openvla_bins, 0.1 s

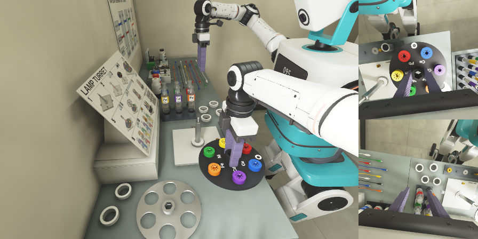R 115 -274 892, 5 81 58, 8 58 -81, 60. L 160 115 530, 5 82 57, 8 57 -82, 39. Base. Camera 547, -5 -81 -58

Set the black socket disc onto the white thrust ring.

128 128 128 128 128 128 120 121 112 135 128 128 128 0 128 128 128
